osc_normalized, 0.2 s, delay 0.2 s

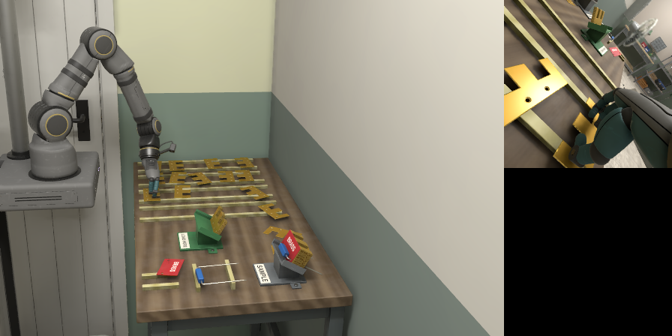R 348 20 858, -3 2 -100, 1 -100 -2, 18, tips 14 18 90, 14 61 91, 5 36 62. Base. Camera 321 -1751 1626, 17 92 -36, 98 -17 3

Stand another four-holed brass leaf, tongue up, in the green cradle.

[0.000, 0.000, 0.000, 0.000, 0.000, 0.000, 0.73, 0.000, 0.032, 0.000, 0.000, -0.032, 0.000, 0.000, 0.000, 0.000, 0.000, 0.000, 0.000]
